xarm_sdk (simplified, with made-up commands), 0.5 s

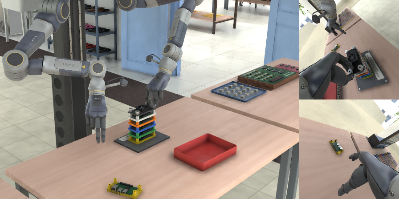R 437 -274 947, 0 0 -100, 74 -68 0, 96, tips 15 -12 123, 24 105 124, 6 106 125, -10 40 66, -22 39 60. L 401 49 961, -1 0 -100, -16 99 0, 9, tips 14 -34 124, 24 -56 125, 6 -59 125, -10 -40 59, -21 -40 53. Base. Camera 1619 -1250 1686, -64 67 -37, 72 69 1
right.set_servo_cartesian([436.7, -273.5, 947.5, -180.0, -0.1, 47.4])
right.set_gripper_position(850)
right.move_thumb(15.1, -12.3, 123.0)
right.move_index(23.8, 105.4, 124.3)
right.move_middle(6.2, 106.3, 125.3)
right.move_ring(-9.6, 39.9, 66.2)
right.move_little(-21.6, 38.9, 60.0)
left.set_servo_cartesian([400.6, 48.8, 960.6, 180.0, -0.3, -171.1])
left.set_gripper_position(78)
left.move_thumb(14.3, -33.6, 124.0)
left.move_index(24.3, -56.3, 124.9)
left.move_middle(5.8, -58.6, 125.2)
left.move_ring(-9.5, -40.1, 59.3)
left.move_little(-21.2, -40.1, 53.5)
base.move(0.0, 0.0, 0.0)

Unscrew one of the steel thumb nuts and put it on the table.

right.set_servo_cartesian([437.1, -274.4, 947.0, -180.0, -0.1, 47.4])
right.move_thumb(14.9, -12.0, 123.1)
right.move_middle(5.4, 106.3, 125.3)
right.move_ring(-9.6, 39.9, 66.8)
right.move_little(-21.2, 38.9, 60.3)
left.set_servo_cartesian([401.9, 48.6, 961.4, 180.6, 0.0, -133.0])
left.set_gripper_position(0)
left.move_thumb(15.6, -43.6, 120.7)
left.move_index(22.8, -51.5, 123.1)
left.move_middle(5.9, -52.3, 122.9)
left.move_ring(-10.5, -41.4, 57.0)
left.move_little(-21.4, -41.8, 51.2)
base.move(0.1, 0.0, 0.0)
